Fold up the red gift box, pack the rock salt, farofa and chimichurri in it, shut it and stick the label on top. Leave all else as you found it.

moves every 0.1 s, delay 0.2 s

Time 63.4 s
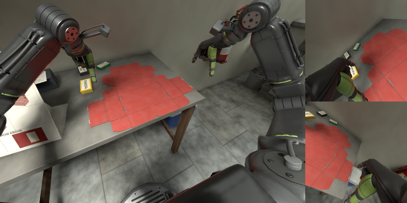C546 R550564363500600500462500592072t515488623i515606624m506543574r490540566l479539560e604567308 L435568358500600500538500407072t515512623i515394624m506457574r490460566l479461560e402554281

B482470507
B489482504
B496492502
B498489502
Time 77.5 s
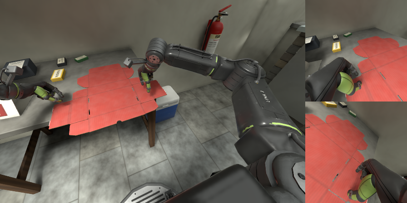C546 R486594366504599490455511588041t515509624i515585625m506543574r490540566l479539560e568555332 L389596350554582519534500406010t515471624i516436625m506457574r490460566l479461559e374569244

R471499492503496502500i500503500 L489503519510500488500t501492498i501506499m500500499r500500499l500500499
R472499492502496502500t500496500i500504500 L495501509505500494500t499506502i498493503m500500502r500500501l500500501
R472499492502497502500t500496500i500504500 L499499502502500498500t500496499i500503499m500501500r500499500
R472499491502497501500t500495500i500505500 Lt499504501i499496501m500500502r500500501
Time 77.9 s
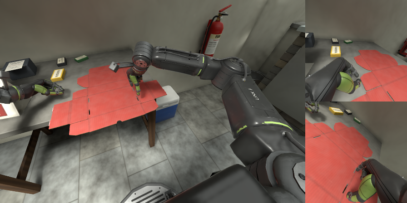C546 R475594363503600494451507587047t515504624i515589625m506543574r490540566l479539560e561555333 L384597360570565531534507406000t516463623i516443624m506456573r490460565l479461559e379575250

R472499491503497501500t500496500i500504500 Lt500504501i500497501
R471499492503497502500t500495500i500504500e476498501
R472500492502497502500i500503500e476496501 Lt500503501
R474499492502497501500e478498500
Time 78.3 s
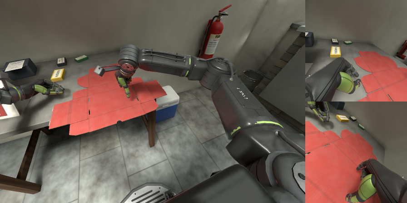C546 R462594360502600497446503584055t515499624i515595625m506543574r490540566l479539560e551556334 L383597361571563532534508406001t515465623i516440625m506457574r490460566l479461559e379576251

R484499495 Li499499500
L501498500
R502499500500500501500
hold
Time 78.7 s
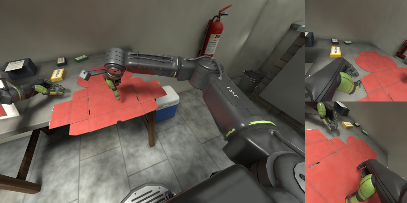C546 R451594357501600500443500582060t515495624i515598625m506543574r490540566l479539560e542555334 L383597361571563532534508406005t515468624i516439625m506457575r490460566l479461559e380576252

hold
hold
L501498499
hold
hold
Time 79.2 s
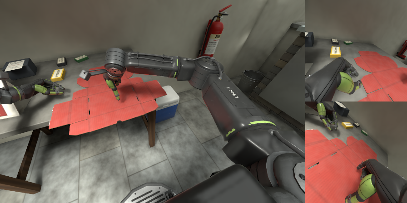C546 R451594357500600500443500582060t515495624i515598625m506543574r490540566l479539560e542555334 L383597361571563532534508406006t515468624i515438625m506457575r490460566l479461559e380576252

hold
R500510499 L502501499
R499521499501499500500 L503504499
R500521498503499502500 L503507499
R501513497506499504500 L503507499
R502505496509500507500 L503506499e501501498
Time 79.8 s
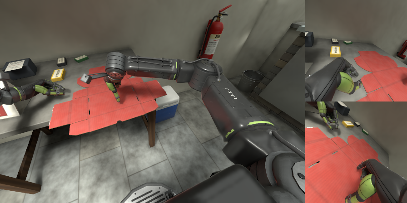C546 R451600357500600501443499582060t515495624i515598625m506543574r490540566l479539560e543559334 L384598361571563532534508406006t515468624i515438625m506457575r490460566l479461559e380577251

R503499496511500508500 L503506499501499500500
R504499496512499509500 L502506499
R503500496512499508500 L502507499
R502500498508500505500 L502503500
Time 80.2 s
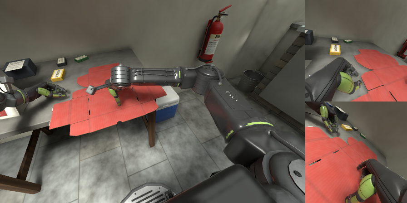C546 R451602357490598515443482580061t515495624i515598625m506543574r490540566l479539560e548563334 L384602361571563533535509407006t515468624i515438625m506457575r490460566l479461559e380578250

hold
hold
Rt501501501
L503499500
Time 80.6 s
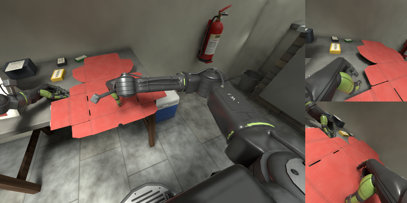C546 R451602356484596523444472578062t515494624i515598625m506543574r490540566l479539560e550564334 L385604361571562533535509407006t515468624i515438625m506457575r490460566l479461559e380579251

R501501500500500501500t501502501 L511499503
R501501500499500500500 L519499507
R501502501494500496500 L520499508
R499503503489501492500 L515498506
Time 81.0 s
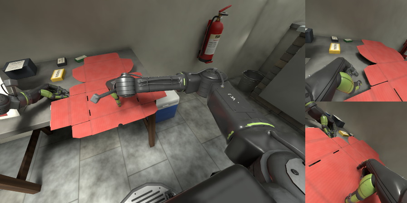C546 R451602356484596523444472578061t514494625i515598625m506543574r490540566l479539560e550564334 L386604362571562533535509407006t515468624i515438625m506457575r490460566l479461559e380579251

R498504504487501490500e484488501 L508497502
R498504503487500491500 L504497501
R499505502490500493500t501501499 L503496500
R500506501494500496500 L504494500t500501500
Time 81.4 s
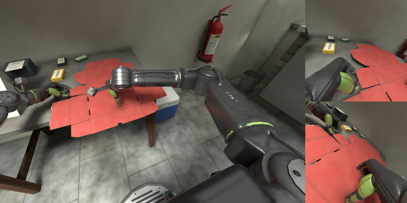C546 R451603357495600507443491581060t515495625i515598625m506543574r490540566l479539560e544560334 L393603364571563533535509407005t515468624i515438625m506457575r490460566l479461559e381579252

R501506499 L506489500499500501500
Rt501501500 L509483500499500503500t500502500i500498500
L515478502497500508500
L520477505495500513500t500502500i500498500e496470506
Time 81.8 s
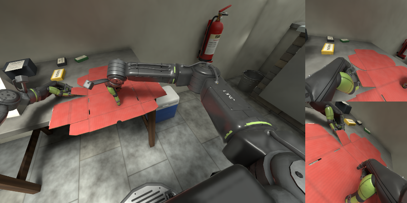C546 R450603357500600500442500582060t515496624i514598625m506543574r490540566l479539560e542560334 L394600365570563532535508407007t515469624i515437626m506456575r490460566l479461559e380577252

Rt501500501 L524479509494502516500e502469515
Ri502500501 L526484512494504518500
L528491514493505518500
Ri502501500 L528496514493505518500
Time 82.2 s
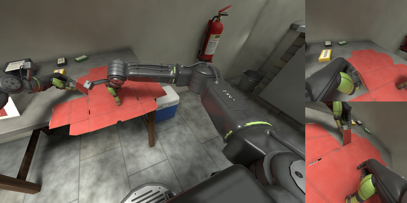C546 R450603358500600500442500582060t515496624i514598625m506543574r490540566l479539560e542560334 L401593367559576527533508406010t515470624i515435626m506456575r490460566l479461559e379568255

Ri501501500 L528503514493505517500
Rt500507501i500495501m500500499r500500498l500500499 L527509513493505517500
Rt500514501i500487502m500500497r500500497l501500497 L524515510494505517500
Rt500518501i500483502r500500497 L520518508495505515500
